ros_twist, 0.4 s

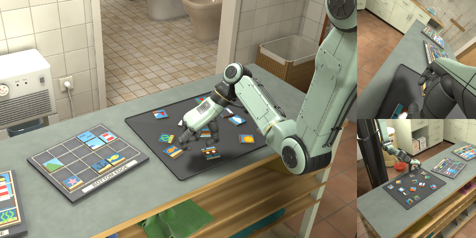R 454 -101 45, 1 1 -100, 58 82 1, 30, tips 21 22 129, 22 90 131, 8 53 90, -13 48 80. Base. Camera -22 860 891, 41 -71 -57, -85 -52 4

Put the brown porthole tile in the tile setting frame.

twist: {linear: {x: -0.062, y: -0.084, z: -0.054}, angular: {x: -0.02, y: -0.01, z: -0.11}}
gripper: {position: 0.030}
thumb: {thumb_x: 0.000, thumb_y: 0.000, thumb_z: 0.000}
index: {index_x: 0.000, index_y: 0.000, index_z: 0.000}
middle: {middle_x: 0.000, middle_y: 0.000, middle_z: 0.000}
ring: {ring_x: 0.000, ring_y: 0.000, ring_z: 0.000}
cmd_vel: {linear: {x: 0.000, y: 0.000}, angular: {z: 0.000}}
